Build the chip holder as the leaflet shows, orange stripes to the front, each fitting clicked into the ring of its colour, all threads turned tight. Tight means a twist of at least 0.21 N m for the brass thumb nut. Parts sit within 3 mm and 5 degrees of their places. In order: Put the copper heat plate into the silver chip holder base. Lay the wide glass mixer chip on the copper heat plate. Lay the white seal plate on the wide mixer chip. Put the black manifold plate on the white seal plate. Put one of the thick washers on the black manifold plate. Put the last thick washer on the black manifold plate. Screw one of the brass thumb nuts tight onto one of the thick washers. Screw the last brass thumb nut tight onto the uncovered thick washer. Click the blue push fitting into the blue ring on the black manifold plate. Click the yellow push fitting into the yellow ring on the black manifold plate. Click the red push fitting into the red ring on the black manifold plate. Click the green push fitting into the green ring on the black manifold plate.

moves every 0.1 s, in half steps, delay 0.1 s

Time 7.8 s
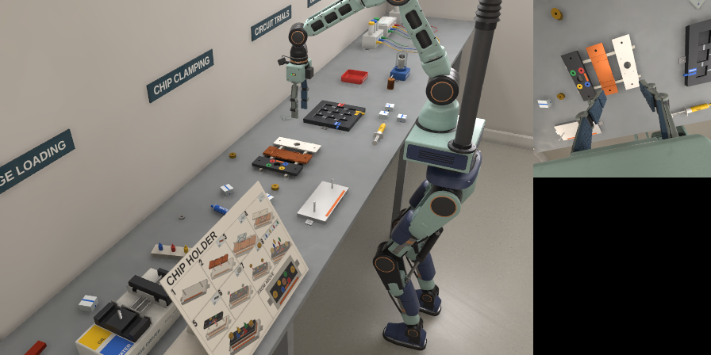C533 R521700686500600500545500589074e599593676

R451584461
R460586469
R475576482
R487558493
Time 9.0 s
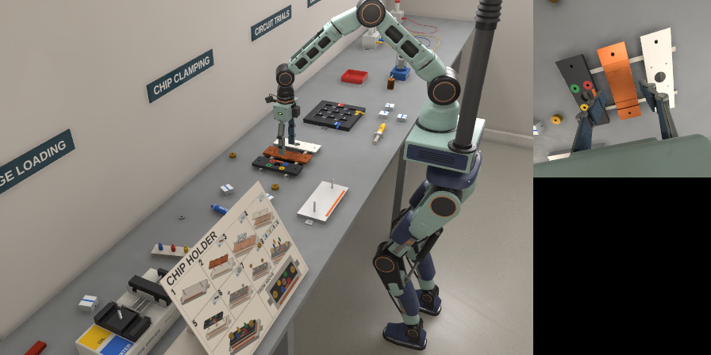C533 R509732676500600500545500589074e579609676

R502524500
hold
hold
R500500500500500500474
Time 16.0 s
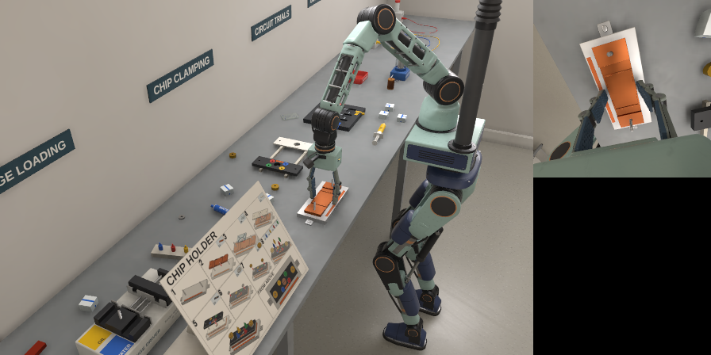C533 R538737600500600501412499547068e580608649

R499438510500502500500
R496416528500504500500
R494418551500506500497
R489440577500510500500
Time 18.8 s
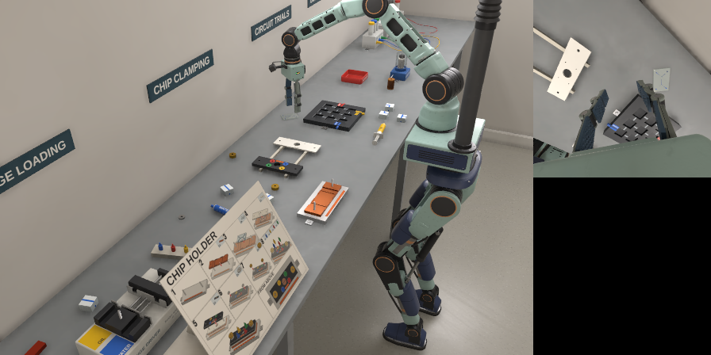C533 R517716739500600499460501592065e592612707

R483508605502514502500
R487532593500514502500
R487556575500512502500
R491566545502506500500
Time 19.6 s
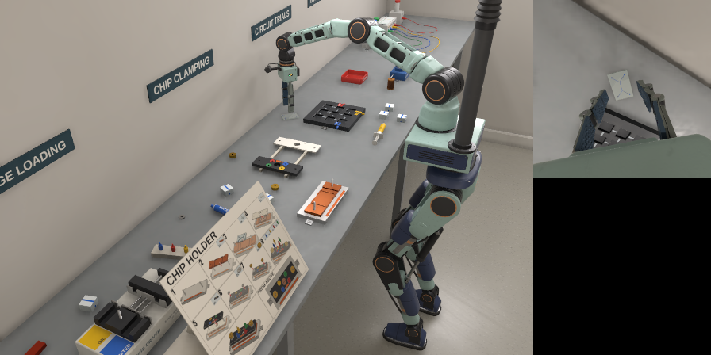C533 R513731767501600500473501596065e583637720

R500500498
hold
R500502500
R504518498
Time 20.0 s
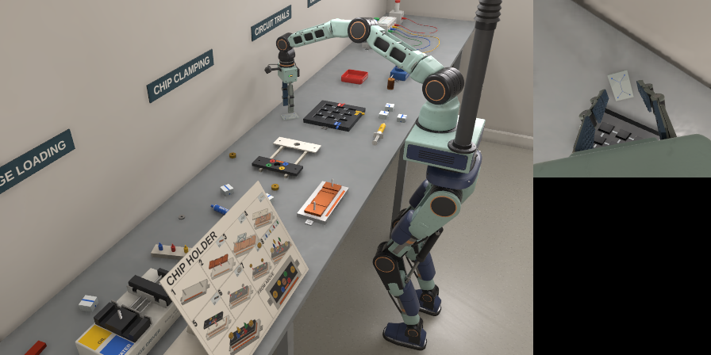C533 R513731767500600500473500596065e583637720

R508536495
R508542497
R504538500500500502500
R502522500
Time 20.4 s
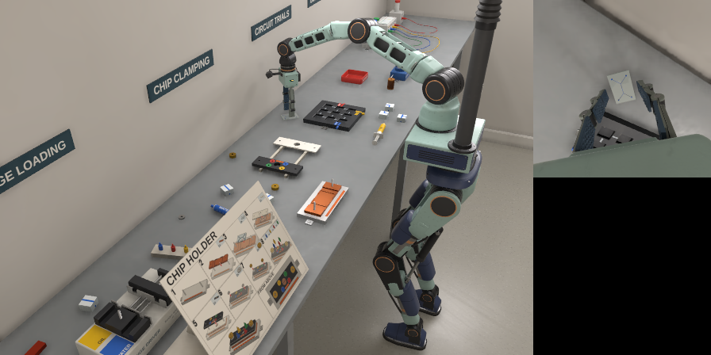C533 R514737767500600500473500596065e583638721

hold
R500498500
R500500500500500500480
hold
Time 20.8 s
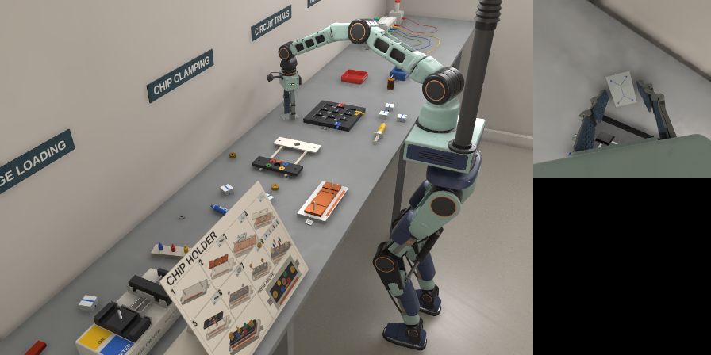C533 R515740767499600500473500596065e583639721

hold
hold
hold
hold
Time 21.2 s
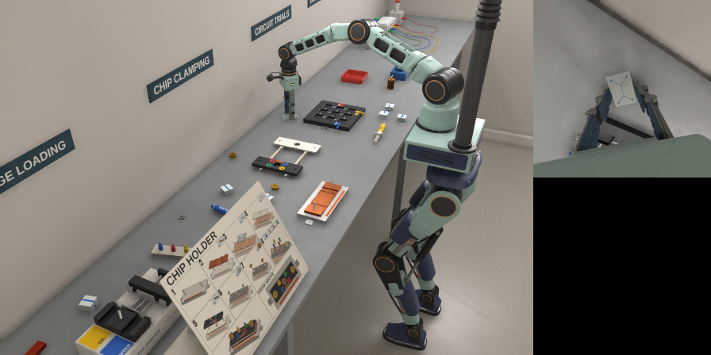C533 R515740767500600500473500596049e583639721

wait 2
R500466498e510484501
R502432494
R504410478500498500500
R505410456500494500500
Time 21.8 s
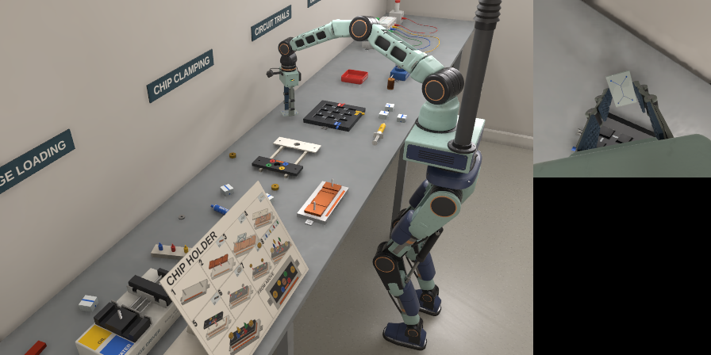C533 R515733766499600500473499596049e585635721

R509426429500490498500
R514452411498488498500
R515476399498486498500
R514490393498484498500
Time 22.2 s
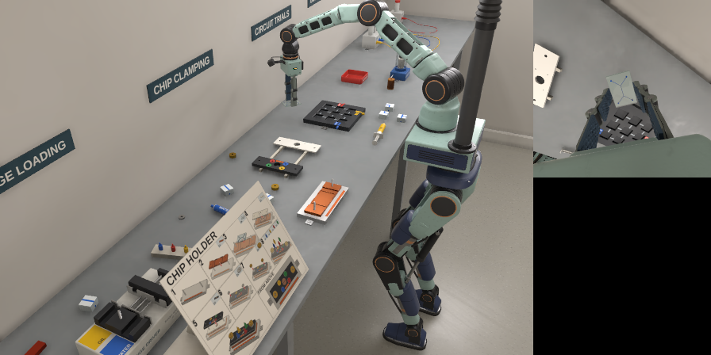C533 R517718752499600501466499594049e591618713

R514498391500484498500
R514500393500484500500
R514500391498486500500
R514498391498486500500
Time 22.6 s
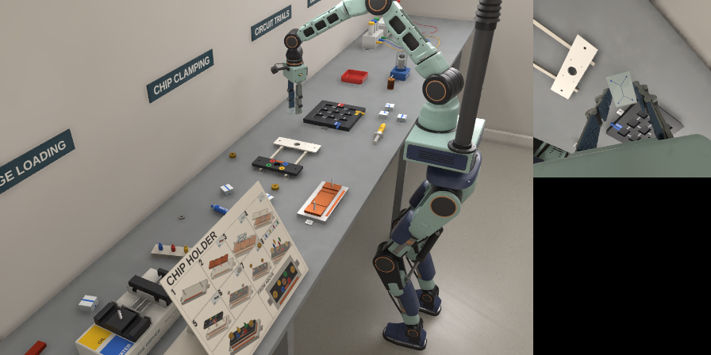C533 R520716729499600501455499590049e595607703

R514498393500484498500
R514500393500484498500
R514500393498486498500
R514500393498486500500
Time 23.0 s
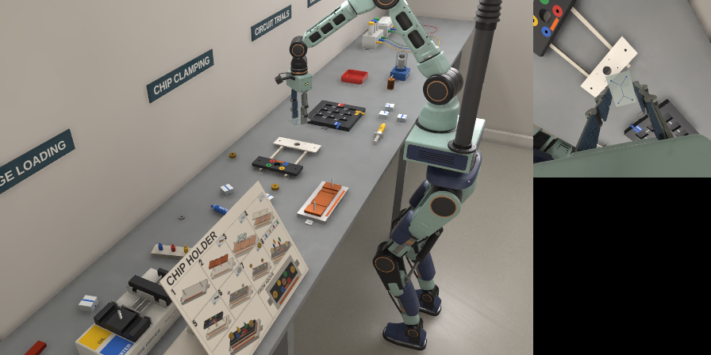C533 R523716705500600501446499584049e597600693

R514500393498484500500
R515500395500484500500
R514500393500486498500
R514500391498486498500
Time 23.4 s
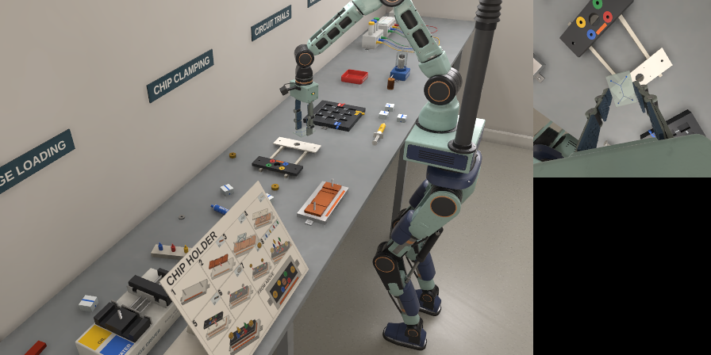C533 R526716682499600501436499577049e598595684

R514498393498484500500
R514498393498484500500
R516500391500486500500
R514502391500486500500
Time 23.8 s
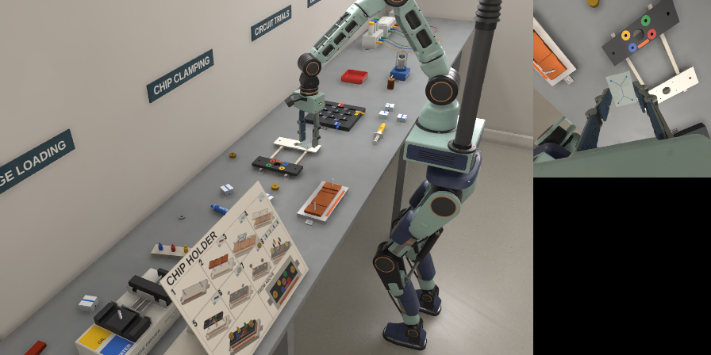C533 R530716658500600500428500569049e598594676

R514500391500484500500
R514500393498484500500
R515500395498486500500
R514500393498486500500
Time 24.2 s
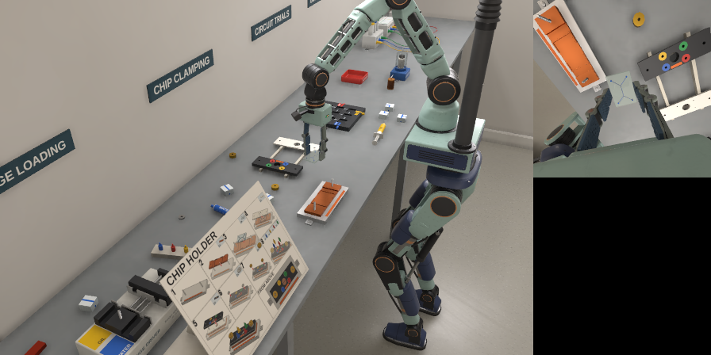C533 R533716634500600501421499561049e596594667

R514500391500484500500
R513508395500486500500
R512534409500488500500
R511558425498490500500
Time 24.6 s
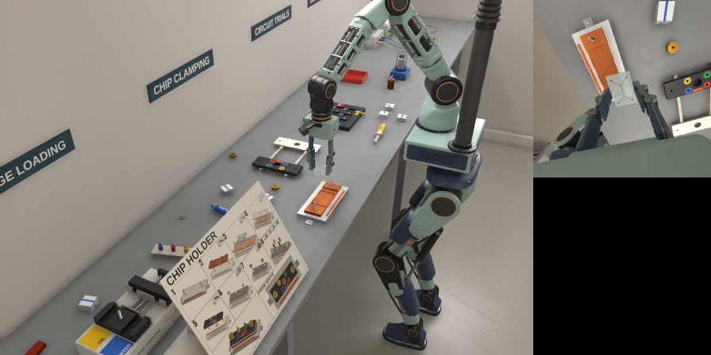C533 R536717614500600501415499553049e591597658

R505564456498494500500e460536477
R503558482498496500500
R502534498
R500512500
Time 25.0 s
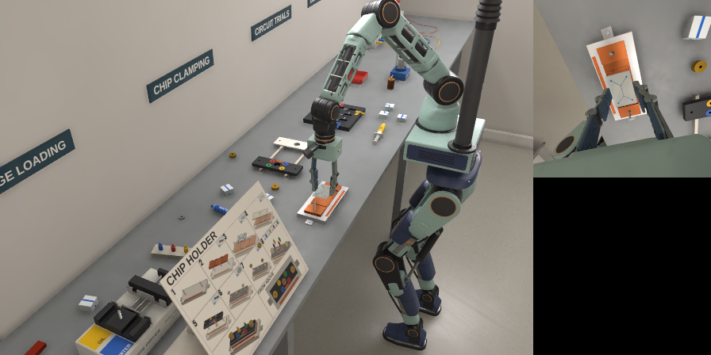C533 R538730600500600501412500547049e583605651

hold
hold
hold
hold
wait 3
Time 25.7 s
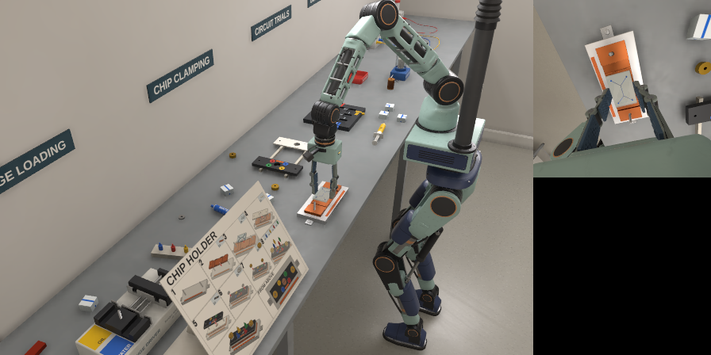C533 R538731600500600500412500547049e582605651

R500502500
R500506500498500500500
R500510500
R500512502
R500512500
